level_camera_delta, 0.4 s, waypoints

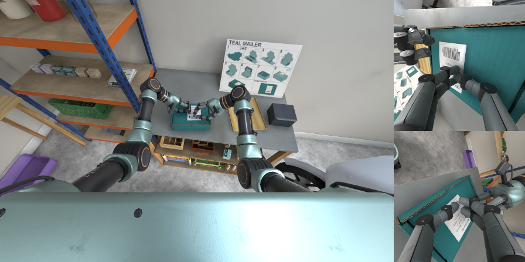R 2 573 427, -79 61 3, -57 -74 36, 1, tips 0 -10 145, 12 7 147, -12 9 146. L -53 608 481, 65 76 3, -76 65 -2, 0, tips 0 -2 142, 12 -7 147, -12 -8 148. Base. Head 0 60. Camera 688, 0 87 50, 100 0 0

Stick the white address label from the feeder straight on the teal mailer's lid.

R501521513527474475499t500507498i500493498m500494498 L499510499498500502500t500502502i500506498m500510496 B500500500
